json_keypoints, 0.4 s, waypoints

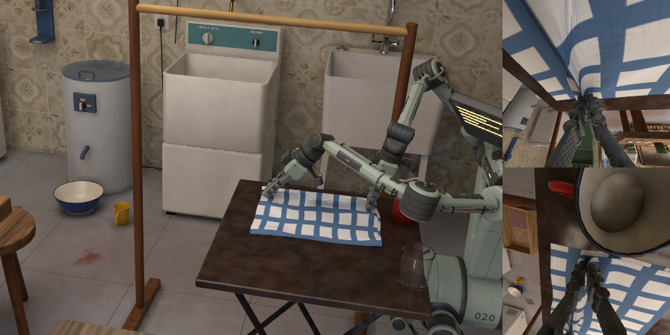R 466 152 808, 21 -10 -97, 1 99 -10, 4. L 771 156 804, 59 -14 -80, 0 98 -17, 3. Camera 584 1843 1664, 13 -90 -42, -98 -17 6
{"right": {"points": [441.5, 164.6, 925.2, 466.3, 140.5, 809.7, 466.4, 164.0, 807.2]}, "left": {"points": [700.4, 172.9, 899.8, 771.1, 167.2, 802.3, 771.0, 144.8, 806.2]}}

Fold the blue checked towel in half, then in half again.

{"right": {"points": [441.7, 165.0, 923.4, 466.2, 139.6, 808.0, 466.2, 165.2, 805.2]}, "left": {"points": [700.2, 168.8, 901.6, 770.9, 168.6, 803.1, 770.9, 135.4, 809.0]}}
